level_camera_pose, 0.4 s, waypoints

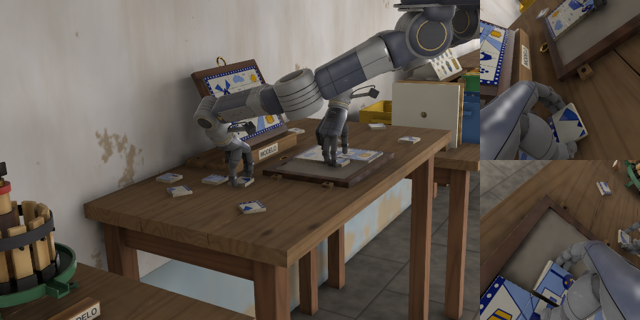R 263 487 1703, 11 98 15, -56 19 -80, 69, tips 15 5 124, 24 88 125, 7 88 125, -10 41 62, -22 40 57. L -25 508 1600, 0 100 0, -49 0 -87, 49, tips 15 -14 124, 24 -78 125, 7 -78 125, -10 -41 61, -21 -40 55. Base. Camera 522, -1 27 96, 100 5 0
R566622676511598515444519420069t500500500i500500500m500500500r500500500l500500500 L494627650500600500451500413049t500500500i500500500m500500500r500500500l500500500 B500500500

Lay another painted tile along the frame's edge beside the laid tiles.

R567622678511598515444519419069i500499500r500500503l500499502 L495623651500600501451501413035t501469493i499514498m500514496r500499496l500500498
